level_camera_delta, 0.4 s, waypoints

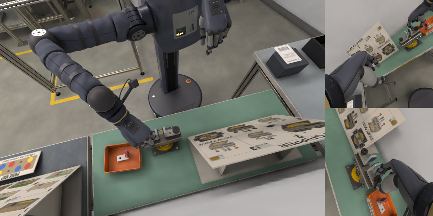R -107 539 147, 1 100 0, 77 -1 -64, 22, tips 15 29 125, 24 64 126, 6 67 125, -10 40 66, -21 39 60. L 116 375 411, 0 100 0, -23 0 97, 19, tips 15 -23 124, 15 -71 125, 7 -43 74, -10 -41 66, -22 -39 59. Camera 668, -8 90 44, 100 8 0

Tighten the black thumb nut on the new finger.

R501501501501549500482t501512496i499494498m500491497r500500495l501501495 L500500500500500500501t500500500i500500500m500500500r500500500l500500500
